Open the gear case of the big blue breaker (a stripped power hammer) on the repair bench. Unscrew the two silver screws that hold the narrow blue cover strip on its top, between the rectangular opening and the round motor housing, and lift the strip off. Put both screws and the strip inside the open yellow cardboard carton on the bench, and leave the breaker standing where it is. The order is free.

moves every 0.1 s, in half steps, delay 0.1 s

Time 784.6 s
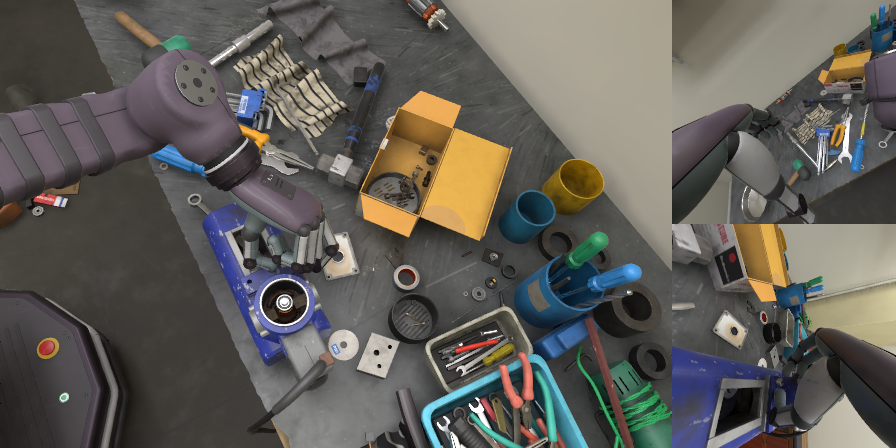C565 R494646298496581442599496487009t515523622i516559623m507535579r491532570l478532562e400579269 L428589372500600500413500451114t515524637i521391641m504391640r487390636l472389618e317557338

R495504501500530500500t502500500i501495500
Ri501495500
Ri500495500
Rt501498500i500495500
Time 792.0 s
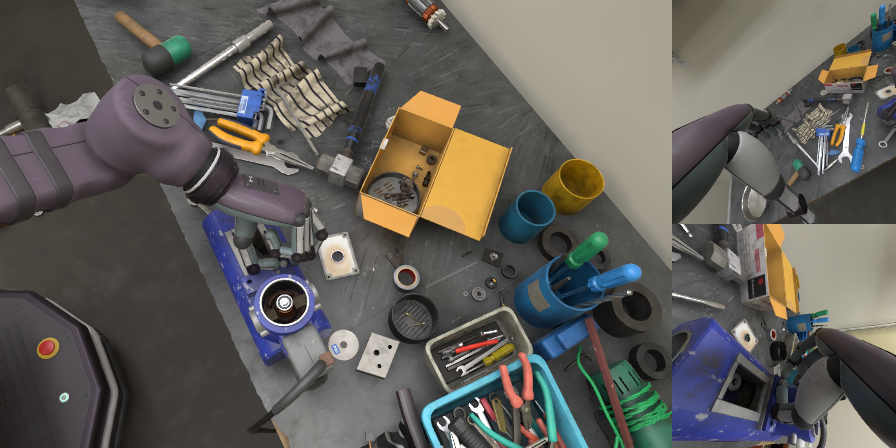C565 R494647300518581444596496526001t514529620i517555623m506535572r491533563l478533557e395571260 L428589372500600500413500451114t515524637i521391641m504391640r487390636l472389618e317557338

hold
R498502496
hold
R499502495
R499502495500502500500
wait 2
R498500496r500500501
R499498495t502499501i500499499m500500504r500499504l500499503
Rt501497502i499502500m500499507r500499506l500499505
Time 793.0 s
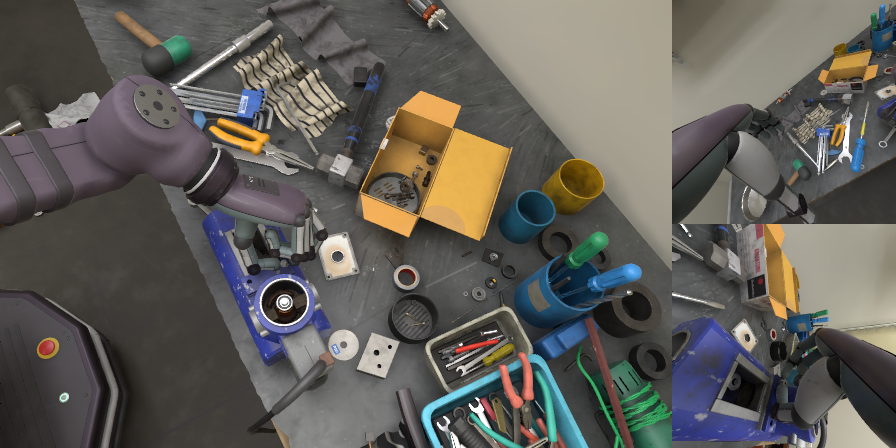C565 R494647300518581444596496526001t515529620i517555623m506536571r491534563l478533556e395571260 L428589372500600500413500451114t515524637i521391641m504391640r487390636l472389618e317557338

R500498493t502503501i499500500m500499508r500499507l500498506
R500498493r500499504l500499504
Rt501503501i500499500
Rt501503501
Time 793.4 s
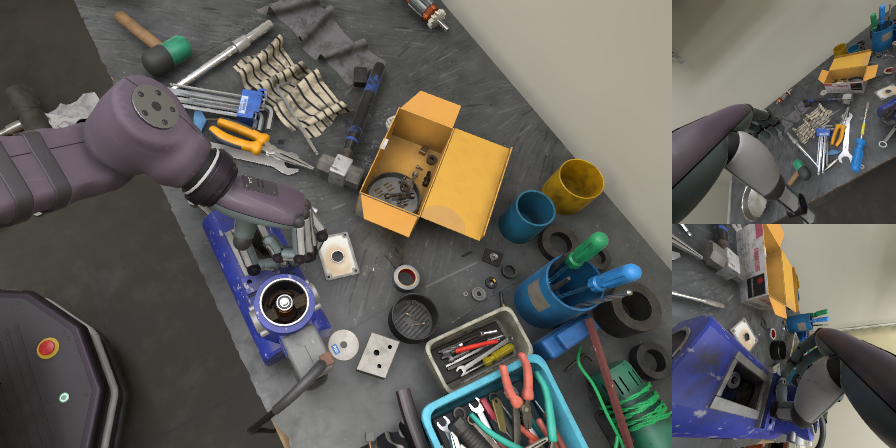C565 R494647299518581444597496526000t516531621i516556623m507534580r491532570l478532563e395570259 L428589372500600500413500451114t515524637i521391641m504391640r487390636l472389618e317557338

hold
Rt500498500i500498499m500501500
Rt501500499i501496498m500501498r500500498l500500498
Rt501503499i501494497m500500496r500500496l500500497
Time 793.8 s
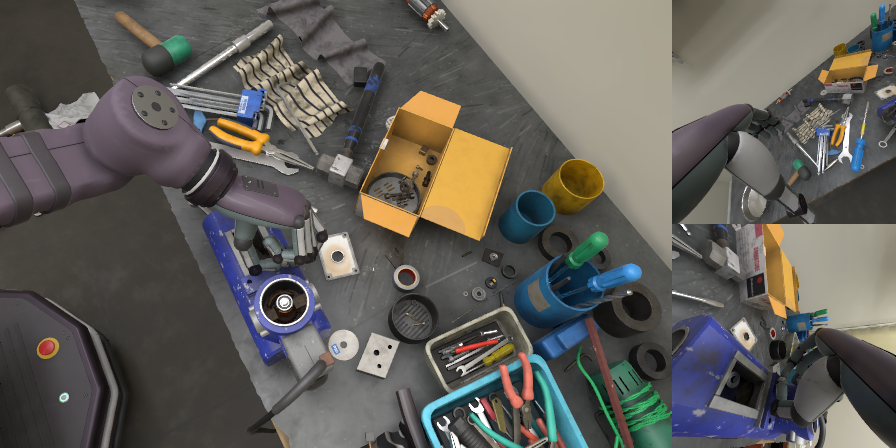C565 R494647299518581444597496526000t516531620i517555622m507535579r491532570l478532562e395570259 L428589372500600500413500451114t515524637i521391641m504391640r487390636l472389618e317557338

Rm500500496
R499500497t501504499i501495498m500500496r500500496l500501497
Rm500500496r500501496l500501497
Rt501504499m500500496l500501497
